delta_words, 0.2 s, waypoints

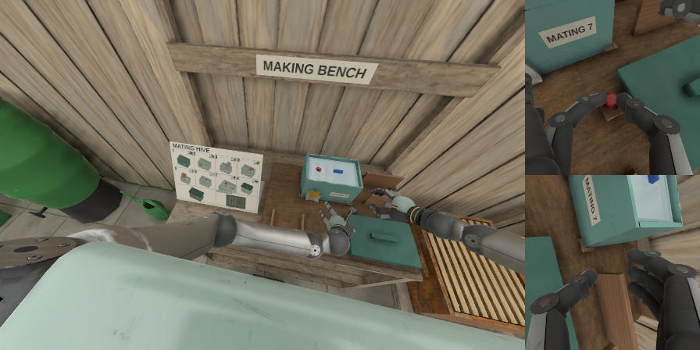R 473 657 342, -24 67 71, 27 -65 71, 36, tips 0 -27 145, 23 26 147, 0 26 147, -23 26 147. L 340 717 278, 49 67 56, 75 0 -66, 9, tips 0 13 145, 23 -93 137, 0 -14 147, -23 -91 138. Base. Head 12 54. Camera 804, 0 81 58, 100 0 0

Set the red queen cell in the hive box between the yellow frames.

R right 0 open 1t500500500i500500500m500500500r500500500 L left 4 up 35 away 11 close 9t500495498i500502501m500508497r500501501 B500500500
